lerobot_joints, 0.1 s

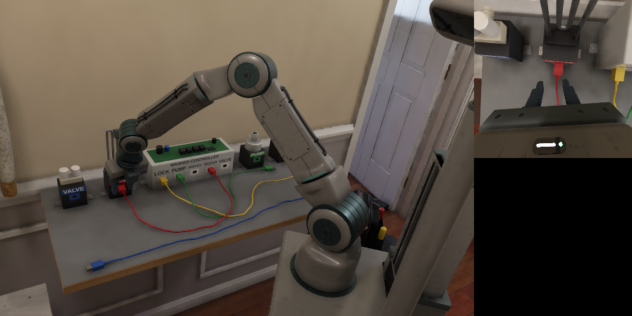R joints 25 40 22 96 -45 35 64, 659 -135 74, 29 -22 -93, -62 -79 0, 38. Torso joints 520. Base. Camera 186 769 779, 14 -85 -50, -97 -21 10
{"j1.pos": 25.0, "j2.pos": 39.9, "j3.pos": 22.4, "j4.pos": 96.0, "j5.pos": -45.1, "j6.pos": 35.0, "j7.pos": 63.6, "grip.pos": 34, "t1.pos": 520.5, "forward.pos": 0.0, "left.pos": 0.0, "turn_left.pos": 0.0}

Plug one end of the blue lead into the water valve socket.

{"j1.pos": 27.7, "j2.pos": 37.7, "j3.pos": 27.5, "j4.pos": 100.3, "j5.pos": -46.6, "j6.pos": 33.2, "j7.pos": 57.6, "grip.pos": 36, "t1.pos": 519.1, "forward.pos": -0.1, "left.pos": 0.0, "turn_left.pos": 0.0}
